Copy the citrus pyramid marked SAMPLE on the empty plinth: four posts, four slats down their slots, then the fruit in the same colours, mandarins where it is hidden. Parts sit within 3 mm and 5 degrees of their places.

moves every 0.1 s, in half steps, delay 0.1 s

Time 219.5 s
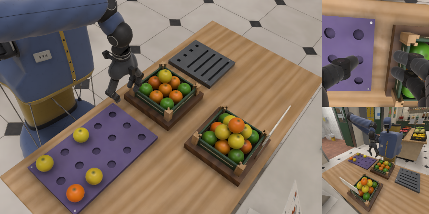C550 R478705427504600502564496577057t500459676i515539678m485539678e388596365

R399520414496500507500e398518454
R399520414494500506500e396522457
R403522416e395520466
R415522427495500504500e400498490
R432524441e421496497
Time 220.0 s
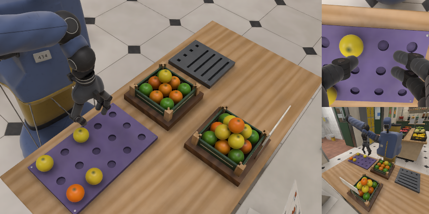C550 R449711402501600500564500577057t500459676i515539678m485539678e353601353

R456524464e454506492
R477520480
R492512493
hold
hold
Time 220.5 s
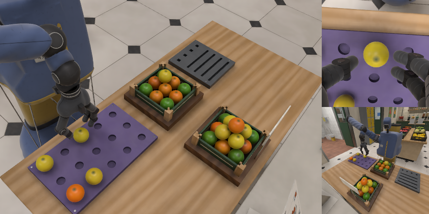C550 R443716396500600499564501577057t500459676i515539678m485539678e347602351

hold
hold
R499516502
R499536502500502500500
R499546502
